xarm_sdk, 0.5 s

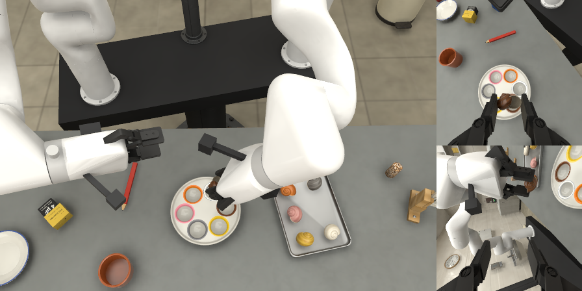R 470 -151 208, -13 96 -23, -11 -25 -96, 59. L 550 -29 137, -24 -51 -83, -80 59 -13, 38. Camera 808 -66 803, -46 6 -89, 20 98 -3
right.set_servo_cartesian([470.2, -150.9, 208.5, -103.6, 8.2, 5.9])
right.set_gripper_position(561)
left.set_servo_cartesian([550.0, -29.0, 136.9, -171.1, -33.0, -131.1])
left.set_gripper_position(359)

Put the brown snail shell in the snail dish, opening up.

right.set_servo_cartesian([470.1, -151.0, 208.4, -103.5, 8.2, 5.9])
right.set_gripper_position(566)
left.set_servo_cartesian([586.2, -45.9, 114.2, -174.8, -14.0, -141.1])
left.set_gripper_position(304)
